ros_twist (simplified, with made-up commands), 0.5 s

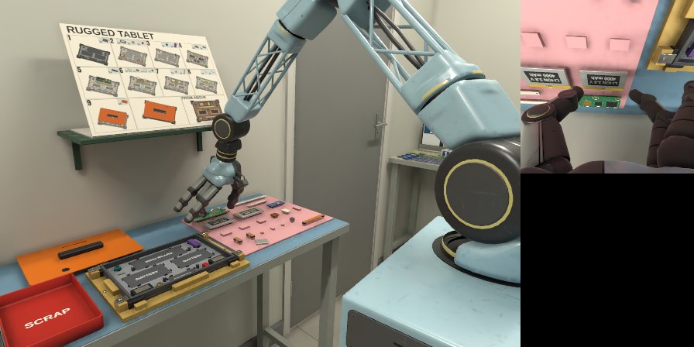R 811 -112 74, 30 -3 -95, 9 100 0, 81, tips 0 -54 176, 30 124 157, 0 50 178, -30 124 157. Base. Camera -9 570 461, 66 -71 -25, -73 -68 0

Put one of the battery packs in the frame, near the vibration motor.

twist: {linear: {x: 0.001, y: -0.008, z: -0.007}, angular: {x: 0.00, y: -0.01, z: 0.00}}
gripper: {position: 0.082}
thumb: {thumb_x: 0.000, thumb_y: -0.002, thumb_z: 0.000}
index: {index_x: 0.000, index_y: 0.000, index_z: 0.000}
middle: {middle_x: 0.000, middle_y: 0.002, middle_z: 0.000}
ring: {ring_x: 0.000, ring_y: 0.000, ring_z: 0.000}
cmd_vel: {linear: {x: 0.000, y: 0.000}, angular: {z: 0.000}}
